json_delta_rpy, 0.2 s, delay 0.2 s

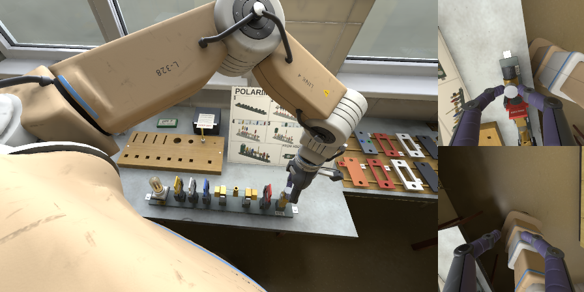R 277 -330 212, -1 0 -100, -95 -32 1, 35, tips 0 -26 146, 0 25 147. L 400 61 138, 0 0 -100, -90 -43 0, 18, tips 0 18 146, 0 -17 146. Base. Head 41 50. Camera 75 48 652, 48 42 -77, 66 -75 0

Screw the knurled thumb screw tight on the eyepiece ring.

{"right": {"grip": 0.28}, "left": {"rotation": {"roll": 0.0, "pitch": 0.0, "yaw": 16.0}, "grip": 0.23, "thumb": {"thumb_x": 0.0, "thumb_y": 4.3, "thumb_z": 0.0}, "index": {"index_x": 0.0, "index_y": -4.1, "index_z": -0.1}}}
